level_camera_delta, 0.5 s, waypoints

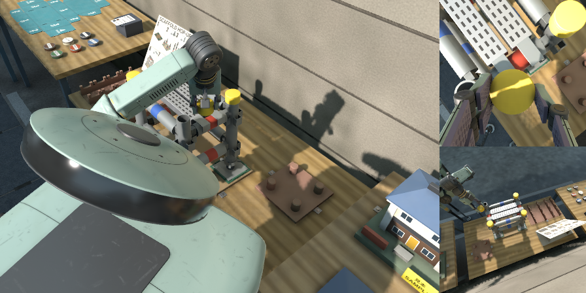R -39 667 869, -2 93 38, 100 1 3, 49. Base. Camera 1770, 0 69 72, 100 0 0

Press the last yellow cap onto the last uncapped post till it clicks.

R430502485501516499491 B500500500
